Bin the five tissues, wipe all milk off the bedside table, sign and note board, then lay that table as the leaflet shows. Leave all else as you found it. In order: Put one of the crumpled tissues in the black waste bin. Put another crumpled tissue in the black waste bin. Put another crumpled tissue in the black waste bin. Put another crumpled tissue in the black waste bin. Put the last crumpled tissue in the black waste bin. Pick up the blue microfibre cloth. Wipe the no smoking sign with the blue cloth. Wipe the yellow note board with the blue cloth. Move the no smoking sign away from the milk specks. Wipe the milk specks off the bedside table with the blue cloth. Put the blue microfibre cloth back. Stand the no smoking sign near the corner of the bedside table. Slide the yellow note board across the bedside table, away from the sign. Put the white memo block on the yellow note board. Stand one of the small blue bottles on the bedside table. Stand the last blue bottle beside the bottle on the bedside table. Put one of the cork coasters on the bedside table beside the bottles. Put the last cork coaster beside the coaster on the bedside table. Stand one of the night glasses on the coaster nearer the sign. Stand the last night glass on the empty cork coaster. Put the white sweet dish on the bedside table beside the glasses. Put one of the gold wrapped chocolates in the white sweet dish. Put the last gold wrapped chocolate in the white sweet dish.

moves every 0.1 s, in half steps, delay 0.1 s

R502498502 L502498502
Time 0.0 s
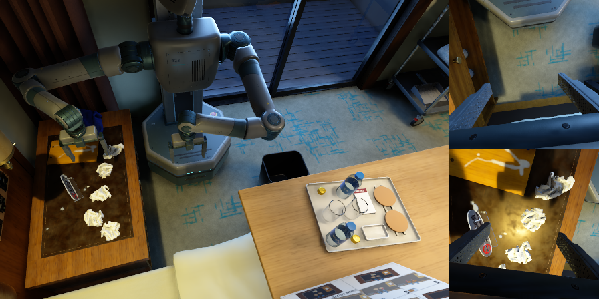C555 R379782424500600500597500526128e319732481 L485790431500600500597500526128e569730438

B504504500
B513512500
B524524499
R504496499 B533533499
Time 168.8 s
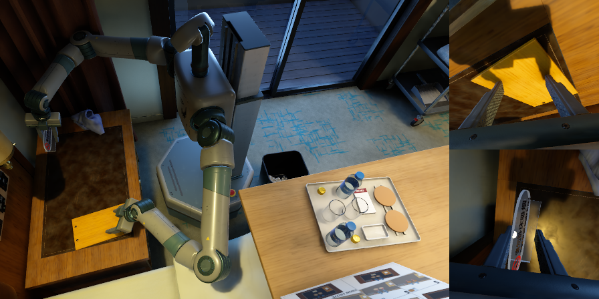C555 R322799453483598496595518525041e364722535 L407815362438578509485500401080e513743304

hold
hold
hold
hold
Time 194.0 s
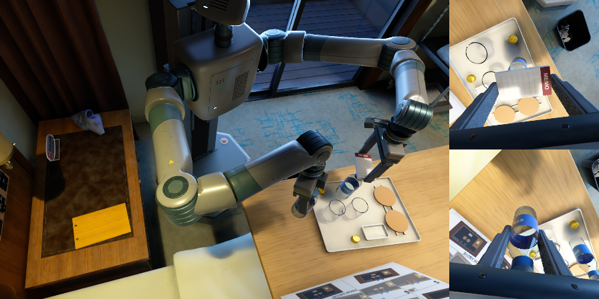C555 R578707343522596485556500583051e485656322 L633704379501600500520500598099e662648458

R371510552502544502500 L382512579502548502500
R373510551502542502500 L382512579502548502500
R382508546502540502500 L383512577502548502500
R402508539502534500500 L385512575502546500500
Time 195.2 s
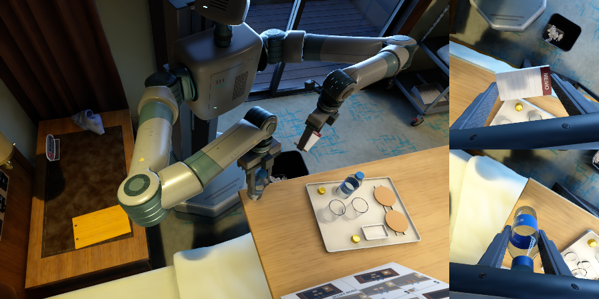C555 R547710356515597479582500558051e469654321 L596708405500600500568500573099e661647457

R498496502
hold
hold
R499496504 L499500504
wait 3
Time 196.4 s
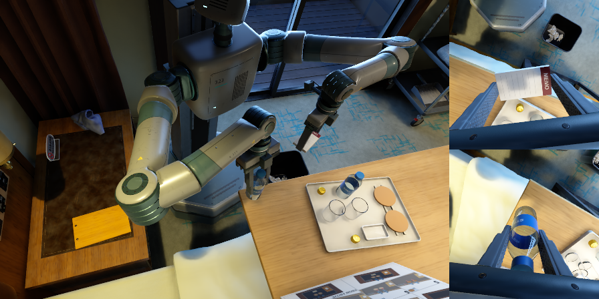C555 R543711357514597479583500555051e461654326 L593709404500600501570500572099e658647455

B454502443
B447502434
B443503429
B442504428
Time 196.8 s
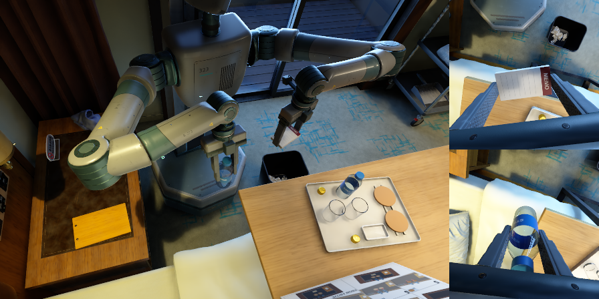C555 R511710371511597476592499540051e423654356 L568708408500600500581500558099e641647445

B445504431
B451503437
B459502447
B469501460
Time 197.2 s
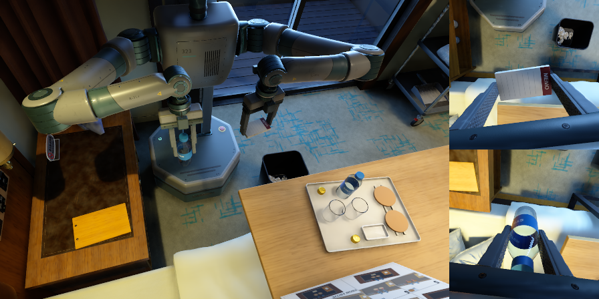C555 R480710392506597475598499521051e392654392 L543708417501600500591499541099e623647439

B481500476
B494500489
B502502492
B507504484
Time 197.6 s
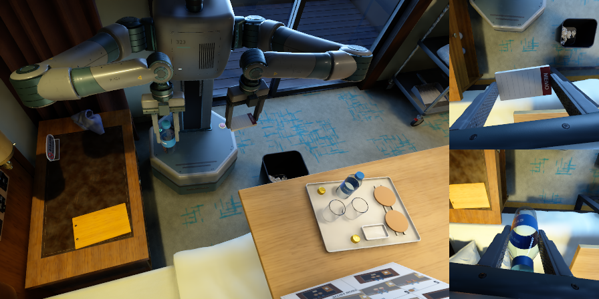C555 R471710399505597474599499515051e385654401 L536708420500600500594500535099e618647437

B510506472
B514507461
R497496504 B517509452
B520511443
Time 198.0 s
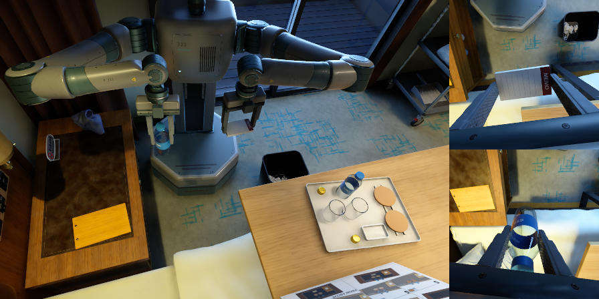C555 R463710396502597474600500506051e376654408 L530708412500600500596500527099e612647418

B522513436
B525514429
B527514424
B528514421
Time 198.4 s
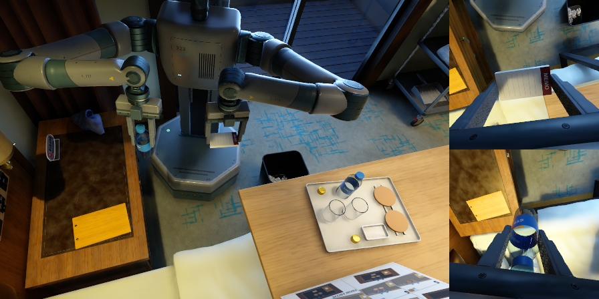C555 R445710394497597474599500486051e362654423 L514708396500600500600500507099e595647385

B529515419
B529515418
B529515419
B527514423
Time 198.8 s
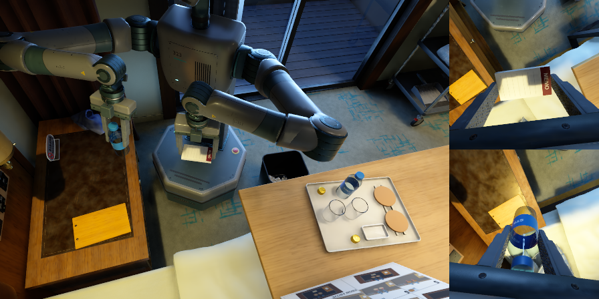C555 R423710396491597476593500463051e349654444 L490708381500600500599500483099e566647352

B526514427
B524513432
B521511439
B518510448
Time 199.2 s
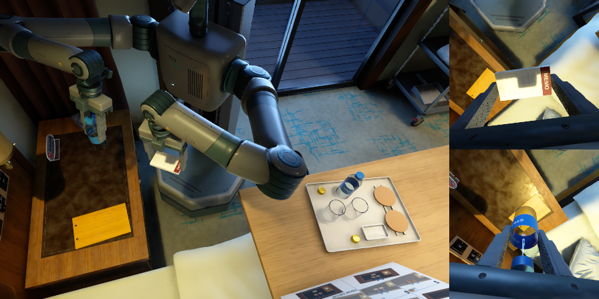C555 R405710402486597478583500444051e343654464 L468708374500600500593500463099e537647330

B515508457
B512507466
B508505477
B504503488
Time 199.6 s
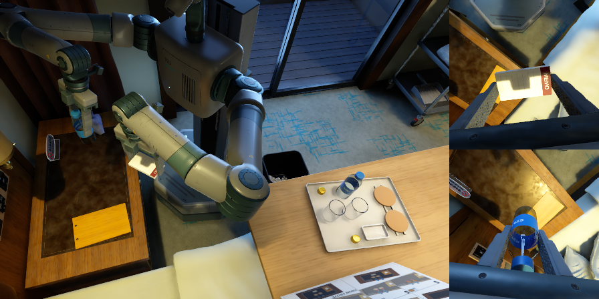C555 R396710407484597480576499436051e341654473 L455708372500600500588500453099e522647322

hold
hold
hold
hold
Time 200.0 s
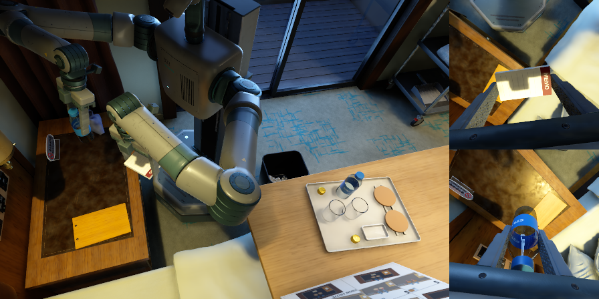C555 R395710408483597480575500434051e341654475 L453708372500600500587500451099e519647320

L500502500500502500500
L492516499500512500500
L480536497500526500500
L467560494500542500500
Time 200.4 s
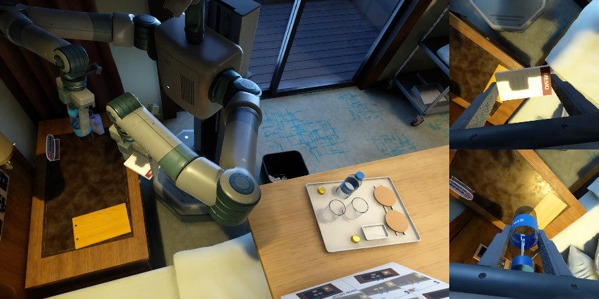C555 R394710408483597480575500434051e341654475 L452710371500600500585500448099e518649320

L455578490500556500500
L449590489500564502500
L447594489500568502500
L445596488500568502500
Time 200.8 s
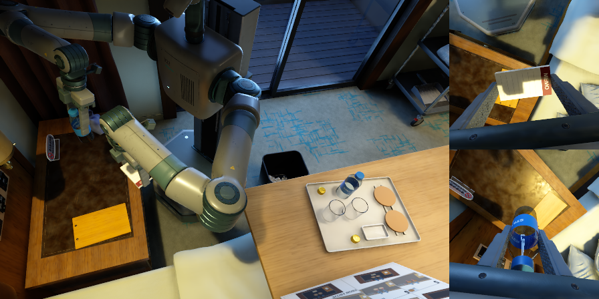C555 R394710407483597480575500434051e341654475 L444723370501600500564500423099e510661319

L445596488500568502500
L445596488498568502500e457564504
R500500500 L448596487498568502500e458560507
R497518495500502500500 L445596488498568502500e458558509
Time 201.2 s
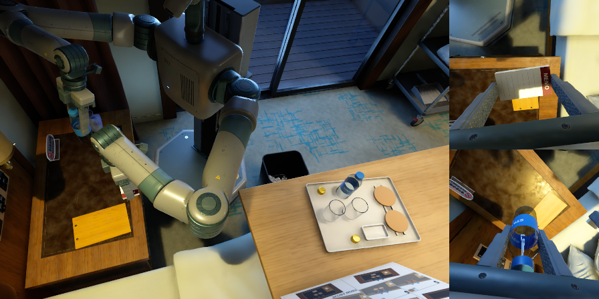C555 R394710408483597480575500434051e341654475 L434740368501600500528500404099e503673319

R490544490e498520498 L446596486500568502500e459560511
R481580480500506500500e491560494 L445598488500568502500e459560515
R470604472500506500500 L446594486500568502500
R467626468500508500500 L445596488500568502500
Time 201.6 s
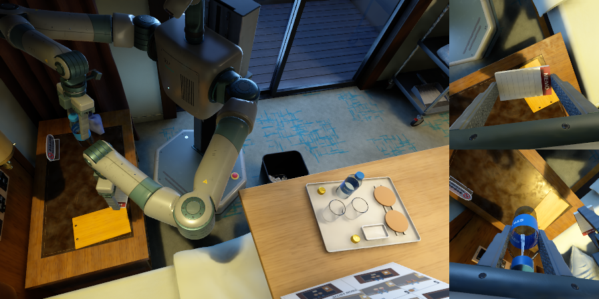C555 R392719405483597481574500432051e340662474 L425757366501600500487500401099e495683322

R464636465500508500500 L446596486500568502500
R459640466498510502500 L446596486500568502500
R455640468498510502500e500592502 L447596489500568502500
R442636471498510502500e498580514 L448594487500568502500
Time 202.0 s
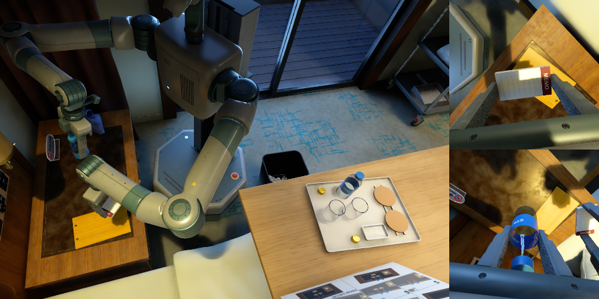C555 R385743399482597482570500429051e339678473 L415774363501600500449501414099e488692326

R429630475500510500500 L445594488500568502500
R412622482500512500500 L445596488500568502500
R399610488500512500500 L446596486500568502500e451550538
R383596497500512502500 L453600488498560502500e454550541
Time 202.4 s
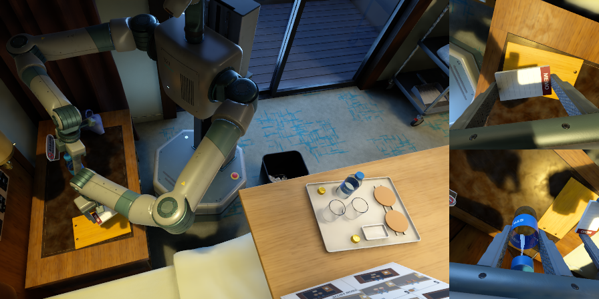C555 R372766395481597484565500424051e339690478 L406791362501600501419501441099e480701332

R373586504498512502500 L463600491497548504500e460554540
R367576507498512502500 L478590496497528504500e474554534
R368574509500510502500 L490574498500514502500e487548526
R387576508500508502500 L498558498e490538521
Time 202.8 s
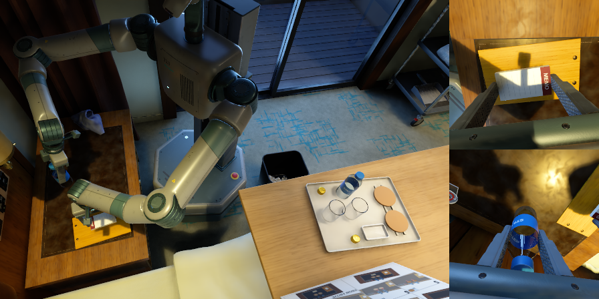C555 R351782396480597485560500420051e338696486 L399808360500600500406500465099e475710338

R415580507500508502500 L500544498500500500523
R451576503 L502526500
R477564502
R496550499 L502500500500500502500
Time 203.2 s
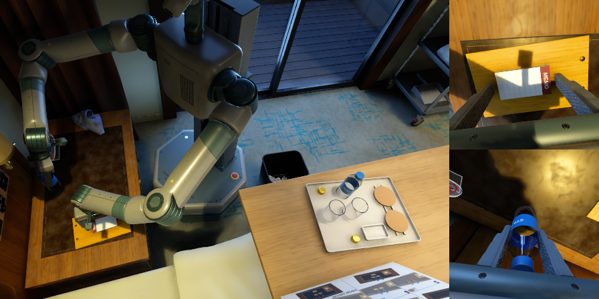C555 R337796398479597486557500418051e340702487 L399816360501600500406501465122e474713340

R502540498500500502523e508520487
R502526500
R502512500500500500500 L502498500
hold
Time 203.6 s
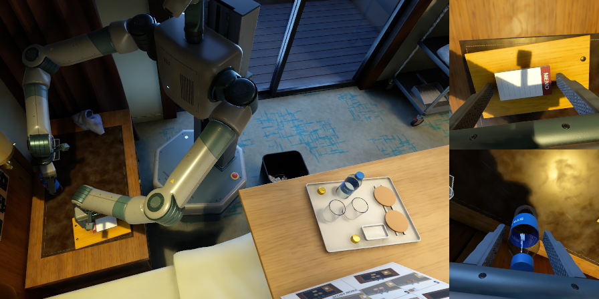C555 R336803397478597486556500417074e341705485 L399816360500600500406500465122e474713340

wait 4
R500496500
L502498498
hold
hold
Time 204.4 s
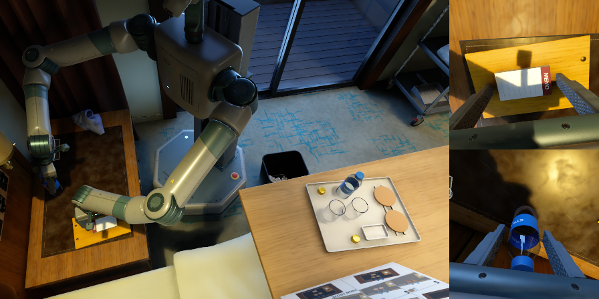C555 R336803397479597485556500417074e341705485 L399816360500600500406500465122e474713340

hold
R506472503 L502472500500500500503
R509446504500500500504 L504444503500500500506
R513412506 L504410501500498500500
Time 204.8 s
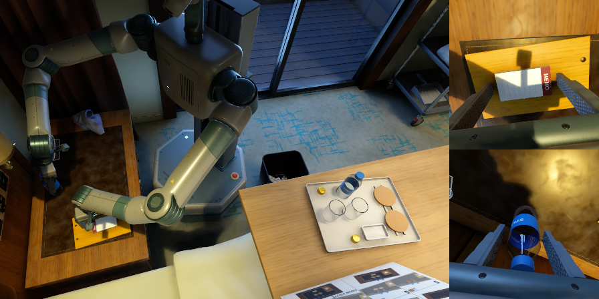C555 R336801398479597485556500417074e340703486 L399814360500600500406500465128e475711339

R515396509e485448516 L508390501502492502500
R517382509e485440516 L516380499501476508500
R521380508500498502506e487442514 L527380497502458513500
R541386497497494504500e491448505 L535382496503444517500
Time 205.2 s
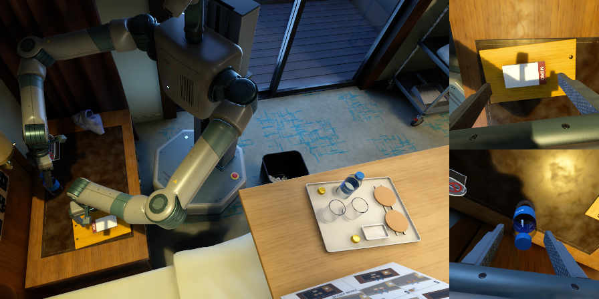C555 R338784399479597485557500418084e337694490 L401796360497600500409497458128e481701331

R564396485495486505506 L538386494505436519500
R593408468491480506500 L538388492504434521500e576452459
R614414455488474508507 L540388493504434521500e573450464
R623414449486470510500 L538388492502434521500
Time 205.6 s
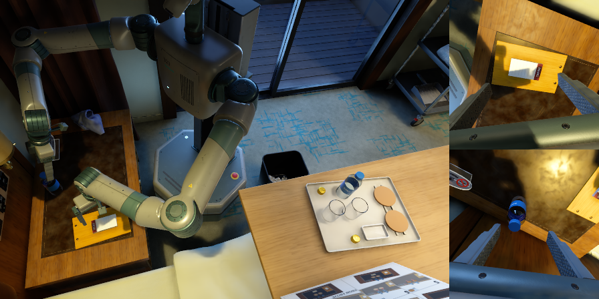C555 R350766395477595479563499423097e337687487 L407776359485599499432489427128e494692323

R624408451486468512507 L540388493503434519500
R613394459484468511500 L540390491504434521500
R601380469484468511507e508442457 L540388491504434521500
R580364482484468511500 L540388491504434521500
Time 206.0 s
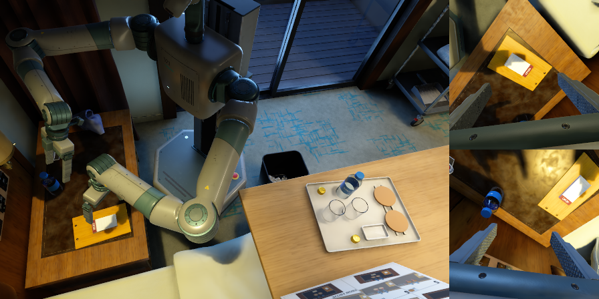C555 R370750387475591467577497436111e338680478 L413757357474596493467484407128e505684319

R564352495486470512506 L540388493503434519500
R548346506486470510500 L540388491503434519500
R536346513486472510505e501414527 L540388491503434519500e528444493
R527352517488474508500 L543388489502434521500e529440495
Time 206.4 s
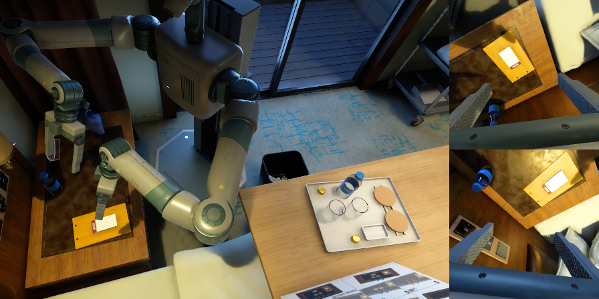C555 R380728385476586456586498449117e339670477 L419740355468593484502484401128e510679317

R525364517488478508500 L543388489502434521497
R520390514491482506500 L544388490502434521500
R515420509493486505500 L543388489502434521500
R509454504 L543390489503436519500
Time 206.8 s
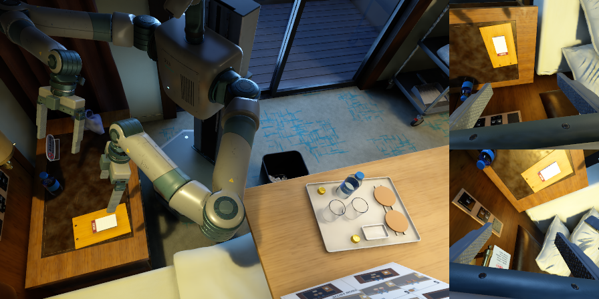C555 R384703388478581446593500463121e339655484 L427719353465589471547490412125e515665317

R506478503500496500503 L540398491503440519500
L536414492503450515500e510430510
R500498500500500500500 L527436495502462513500e514426513
R500498500 L517462497501478506500e512444510
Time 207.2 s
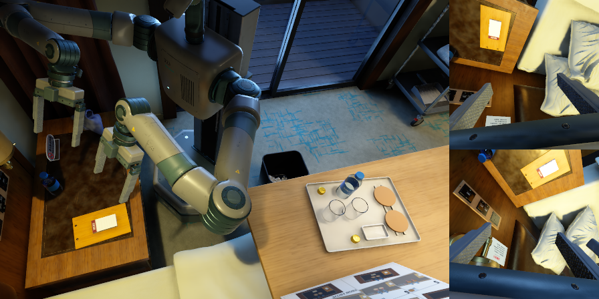C555 R385699388480581445594500466124e339653484 L434702351467586461574498433125e517653319

hold
L504494501
hold
L502498502500500500500
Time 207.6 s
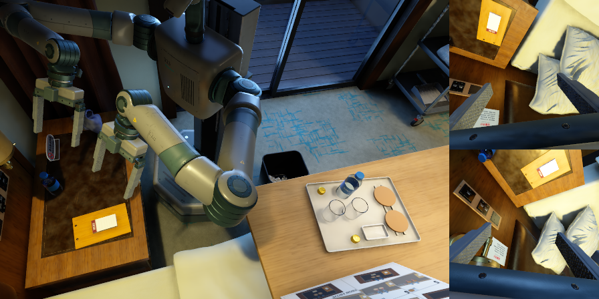C555 R385699388480581445594500465124e339654484 L435699350468586459578500438125e518650320

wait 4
R502500502
L502500502
hold
hold
hold
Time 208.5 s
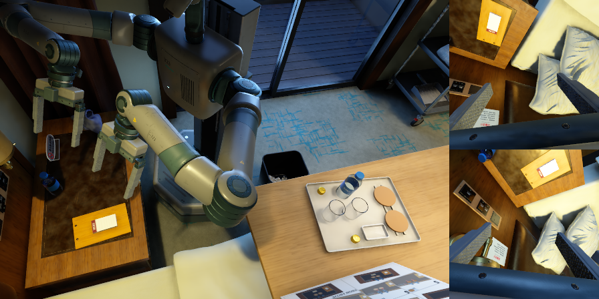C555 R385699388479581445594500465124e339654484 L435699350468586459578500438125e517650320

hold
B498499505
B494497514
B490495526
B487493536
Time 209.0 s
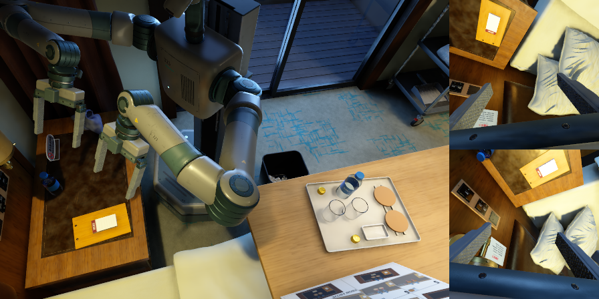C555 R388699386481581444595500468124e340654480 L439699350469586459580500440125e524650323

B483492545
B480490554
B477488562
B475486568
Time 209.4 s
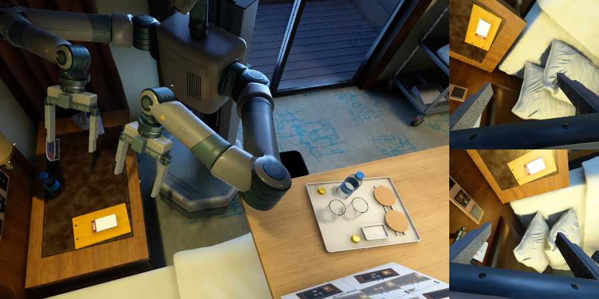C555 R401699381488581443598500479124e342654470 L456699351474586455587500450125e542650332

B473485573
B472484578
B471484581
B471484582
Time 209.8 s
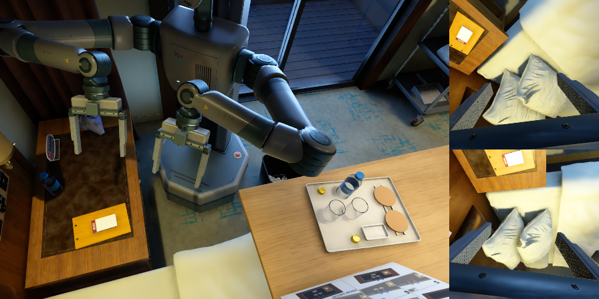C555 R429699374502581441600500504124e352654443 L490699358486586450596500473125e581650366

B471484581
B471484579
B472485576
B474486572
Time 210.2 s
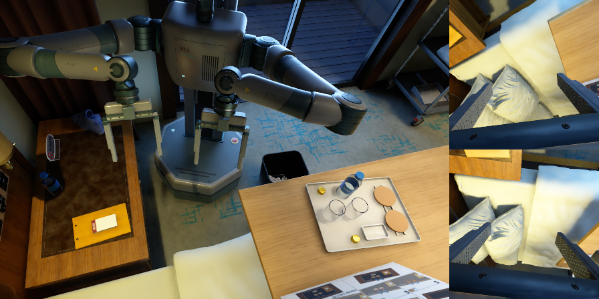C555 R458699374516581443596500527124e366654423 L520699373498586448600500496125e607650401

B476487567
B478488560
B481490551
B484492542
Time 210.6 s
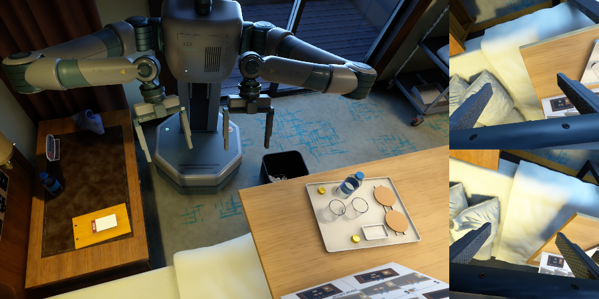C555 R480699379526581447589500545124e379654411 L541699390508586449599500515125e621650432

B488494532
B492496522
B496498512
B502499508
